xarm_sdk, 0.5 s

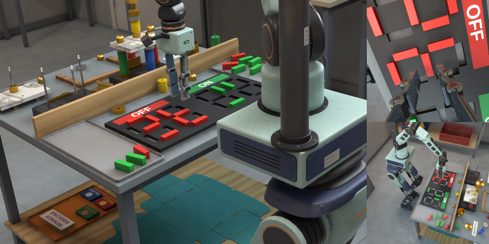R 475 -68 94, 0 0 -100, 100 -2 0, 30. Base. Camera -713 952 750, 68 -59 -43, -68 -73 -8
arm.set_servo_cartesian([475.4, -68.1, 93.7, -179.9, 0.2, 88.9])
arm.set_gripper_position(187)
base.move(0.0, 0.0, 0.0)

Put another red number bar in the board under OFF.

arm.set_servo_cartesian([475.4, -68.2, 93.6, -179.9, 0.2, 88.9])
base.move(0.0, -25.9, 0.0)
